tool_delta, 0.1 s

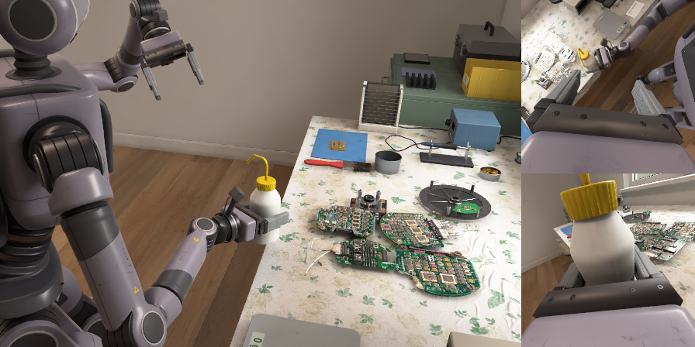R 43 632 1038, 74 10 67, 67 0 -74, 74. L -179 351 1120, 42 72 -56, -91 28 -32, 94. Camera 743, 1 46 89, 100 -3 0

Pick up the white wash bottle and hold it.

R497444492513501499494 L497495511496496518500
